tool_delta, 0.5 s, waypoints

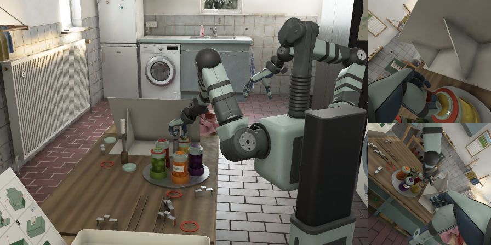R 300 387 1522, 1 100 0, -97 1 23, 81, tips 13 -10 103, 18 89 104, 3 90 105, -11 90 102. L -27 581 1558, -2 99 14, 88 8 -47, 11, tips 14 -21 91, 14 -55 92, 6 -36 60, -8 -35 52. Base. Camera 720, 0 31 95, 100 0 0

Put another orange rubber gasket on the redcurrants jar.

R500500500500500500500t500500500i500500500 L493490476499500506499t500499500i499499500m499499503r500501503 B500500500
